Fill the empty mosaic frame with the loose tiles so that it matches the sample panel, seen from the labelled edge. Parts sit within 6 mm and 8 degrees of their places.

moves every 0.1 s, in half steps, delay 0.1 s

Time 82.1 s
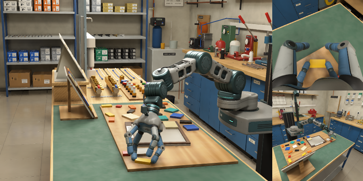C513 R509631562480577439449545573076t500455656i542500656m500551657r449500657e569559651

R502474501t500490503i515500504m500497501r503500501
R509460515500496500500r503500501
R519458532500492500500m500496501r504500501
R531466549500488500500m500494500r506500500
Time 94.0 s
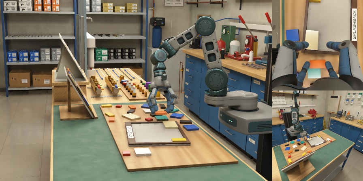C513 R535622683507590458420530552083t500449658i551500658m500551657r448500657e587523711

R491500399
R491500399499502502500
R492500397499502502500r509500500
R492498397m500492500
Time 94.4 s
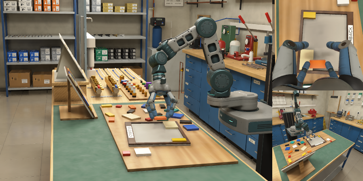C513 R532622660506590457422531554083t500449658i551500658m500551657r449500657e585524701

R489498398499504502500
R489500398
R492500397
R491502399498502501500
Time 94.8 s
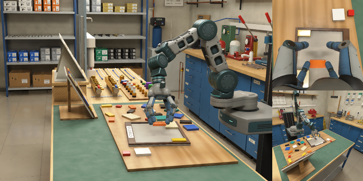C513 R530622638505590458423530556084t500449658i551500658m500552658r449500658e581527690

R491504407r508500498
R492506419499502502500
R494508436500502500500m500491498
R496508453
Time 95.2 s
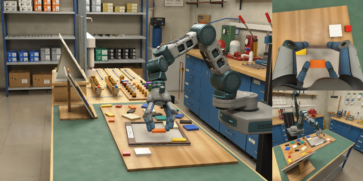C513 R528623617504590457423530556084t500449658i551500658m500552658r449500658e578532679

R497508470498502501500
R498508485
R498508493
R498506499
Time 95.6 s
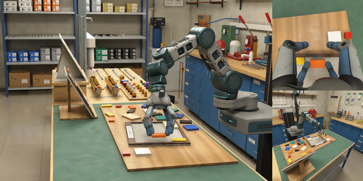C513 R528625610504590457424531557083t500449658i551500658m500551658r449500658e576534675

hold
hold
hold
hold
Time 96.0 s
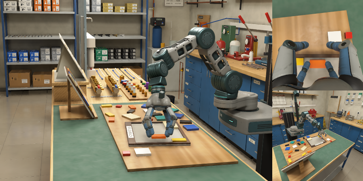C513 R528625610504590457424531557083t500449658i551500658m500551657r449500658e576534674

hold
R501504498
R501508496
R503514497
R502518501r508500498
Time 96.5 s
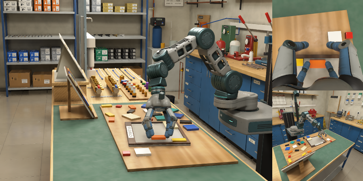C513 R528627609504590457424531557083t500449658i551500658m500551657r449500658e575535674

R501516498
R499512496t500494500i506500500m500497499r502500499
R501504496t500491500i509500500m500502499r497500499
R501498498501500498500m500504500r496500500
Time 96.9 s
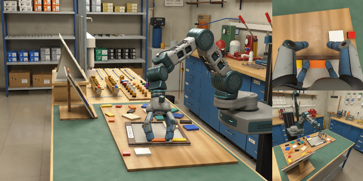C513 R528630609504590457424531557086t500446658i553500658m500552657r448500657e574536673

R498492499502500484500m500505500r495500500
R498488499503500472500t500501500i501500500
R520494503502500478500t500501500m500503500
R546498506i499500500m500502500
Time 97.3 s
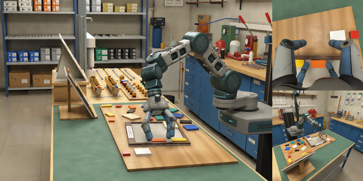C513 R528628608515590458429539558096t500441658i559500658m500556657r443500657e569540673

R543498503
R520500503m500501501
hold
R504500501
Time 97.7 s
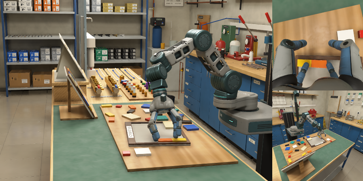C513 R535628609516589458429540558098t500441658i559500658m500558657r442500657e572537674

hold
hold
hold
R492484498m500499499
R482470499
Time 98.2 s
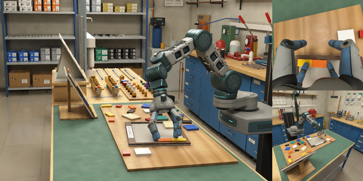C513 R535628609516589458429540558099t500441658i559500658m500560658r442500657e573537674

R477472510500506500500
R476480523500514500500t500501500i499500500m500499500r501500501
R468486535499522502500t500504500i494500500m500494500r506500500
R461492548499526502500t500501500i499500500m500499500r501500500
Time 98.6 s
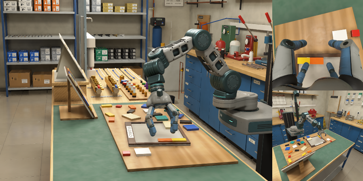C513 R531623611514589457432540561098t500441658i559500658m500558657r442500657e572536676

R454496556501530502500t500501500i499500500
R449496561501534502500
R447498563501536504500i501500500m500501500
R446498565501536504500
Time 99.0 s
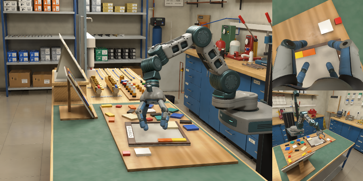C513 R521621622503589456446539575094t500443658i556500658m500557657r444500657e573533682

R449500563501536502500
R449500563501536502500
R446500565501536502500
R448500565503536505500
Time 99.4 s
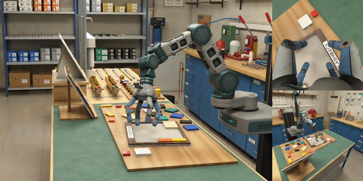C513 R509621636489590457468538587094t500443658i557500658m500557657r444500657e574531688

R450500566503534505500
R450498564503534503500
R448500565503536503500
R448500565501536502500
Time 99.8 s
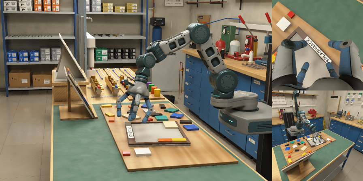C513 R498621651477590463491536593094t500443658i557500658m500557657r444500657e574531692

R450500566501536502500
R451500568503536503500
R452498566503536503500
R452500566504536501500
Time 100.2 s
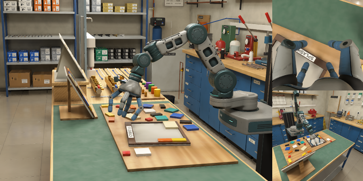C513 R486621665466590472516534593094t500443658i557500658m500557657r444500657e572531695

R451502568504536501500
R452504566503536503500
R454506567503536503500
R454508565504534501500
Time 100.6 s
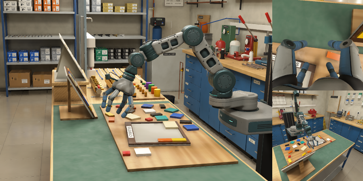C513 R476622680460590484540533586094t500443658i557500658m500557657r444500657e567534697

R461510556504530501500
R471510542504524501500
R480510528504516501500
R487510517502508501500
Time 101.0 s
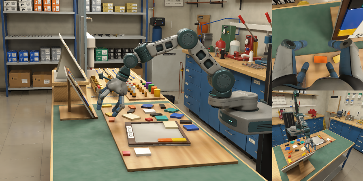C513 R467624693457590496558531575094t500443658i557500658m500557657r444500657e562538699

R494508509
R499504502
hold
hold
